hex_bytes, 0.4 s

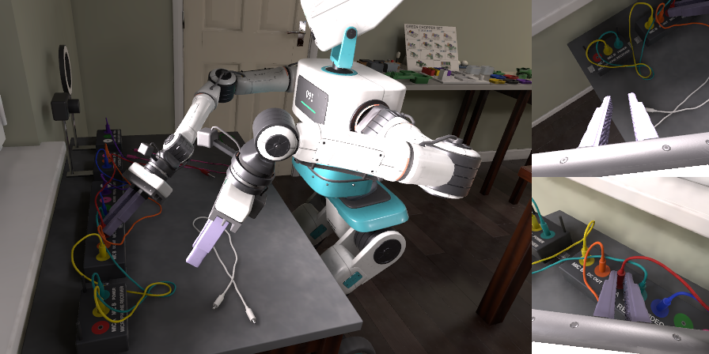R -326 588 772, -55 58 -60, -74 0 68, 13. L -75 449 543, -42 91 5, 11 0 99, 30. Base. Camera 1370, 4 47 88, 100 -9 0

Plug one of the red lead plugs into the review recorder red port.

791806840800800800FFF800800800800800800C4D800800800
